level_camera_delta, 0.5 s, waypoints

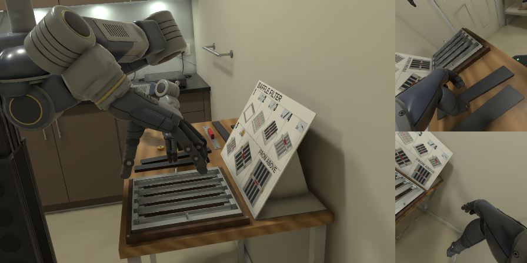R -73 233 491, 0 100 0, 99 0 17, 96, tips 15 -12 123, 21 106 124, 4 106 125, -13 107 122, -28 104 102. L -124 472 1075, 0 100 0, -16 0 99, 40, tips 14 -19 124, 23 -74 125, 7 -74 125, -10 -41 66, -21 -39 59. Base. Camera 1370, -2 34 94, 100 7 0

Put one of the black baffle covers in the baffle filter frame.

R500500500t500500500 L500525500500500500499t500500500i500500500m500500500r500500500l500500500 B500500500
